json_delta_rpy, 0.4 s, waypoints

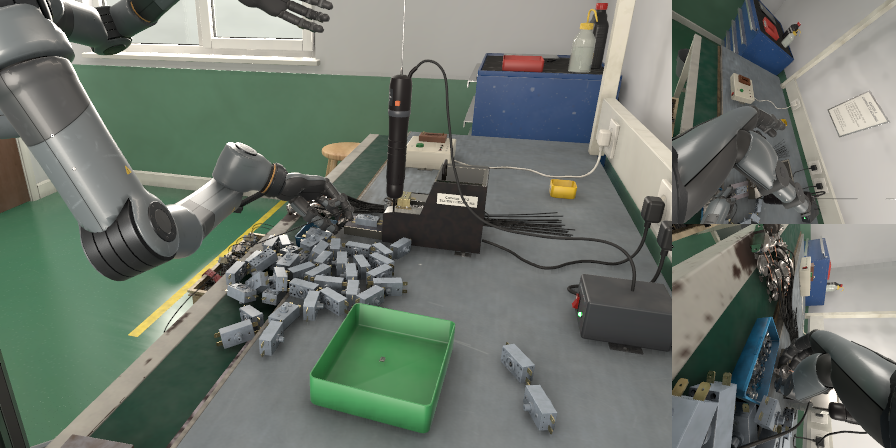R 560 -103 20, 42 -61 -67, 87 48 10, 26, tips 18 42 123, 27 84 125, 6 86 124, -13 40 67. L 578 36 431, 39 -91 -18, -82 -42 39, 96, tips 17 13 122, 29 -106 123, 6 -107 125, -18 -107 121. Camera 112 -948 431, 43 81 -39, 88 -47 0

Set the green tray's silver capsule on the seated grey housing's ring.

{"right": {"position": {"x": -0.7, "y": 0.8, "z": 2.1}, "rotation": {"roll": 0.0, "pitch": 0.3, "yaw": -0.1}, "grip": 0.28, "thumb": {"thumb_x": 0.1, "thumb_y": 0.2, "thumb_z": 0.0}, "index": {"index_x": 0.1, "index_y": -0.1, "index_z": 0.6}, "middle": {"middle_x": 0.0, "middle_y": 0.9, "middle_z": 0.7}, "ring": {"ring_x": 0.2, "ring_y": 0.0, "ring_z": -0.1}}, "left": {"position": {"x": 0.2, "y": -0.1, "z": -0.1}}}
